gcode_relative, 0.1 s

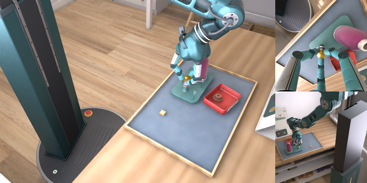R 459 6 846, 0 -1 -100, 100 3 0, 18, tips 0 -17 152, 15 8 152, -15 9 152. Base. Camera 473 -587 1368, -21 67 -72, 96 29 -1

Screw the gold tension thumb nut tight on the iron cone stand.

G91 G1 X0.4 Y0.0 Z0.7 A0.1 B-0.3 C-11.6 S3.2
